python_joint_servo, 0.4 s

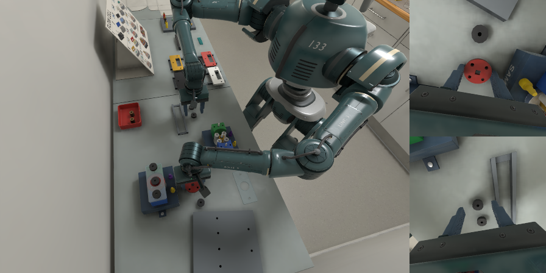R joints 90 46 -108 115 -98 74 0, 397 -173 37, 0 0 -100, 94 -34 0, 59. L joints 78 14 -90 58 81 -81 -66, 573 93 12, 0 1 -100, 94 -35 0, 57. Torso joints 411. Base. Camera 713 322 711, -35 -44 -83, -82 56 4
right.servo_j([1.573, 0.795, -1.878, 2.002, -1.703, 1.291, 0.002])
right.gripper.move(0.059)
left.servo_j([1.355, 0.246, -1.573, 1.010, 1.419, -1.419, -1.153])
left.gripper.move(0.057)
torso.move(0.411)
base.move(0.000, 0.000, 0.000)

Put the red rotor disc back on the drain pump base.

right.servo_j([1.573, 0.795, -1.878, 2.003, -1.704, 1.291, 0.003])
left.servo_j([1.373, 0.257, -1.564, 1.036, 1.425, -1.442, -1.141])
left.gripper.move(0.046)
